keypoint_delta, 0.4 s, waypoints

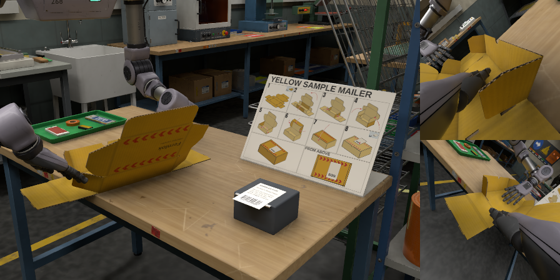R -402 486 953, -6 99 -14, 45 15 88, 30, tips 56 104 74, 30 144 97, 5 153 102, -20 145 98, -44 122 85. L -196 546 1281, 5 100 2, 78 -5 62, 29, tips 56 -104 74, 30 -143 97, 5 -153 102, -20 -145 98, -44 -122 86. Base. Camera 1342, 0 33 94, 100 0 0

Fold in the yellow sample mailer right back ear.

R467498558478501512507501503t500500500i500500500m500500500r500500500l500500500 L495509499500497503524501522t500500500i500501500m500522518r500500500l500500500 B500500500
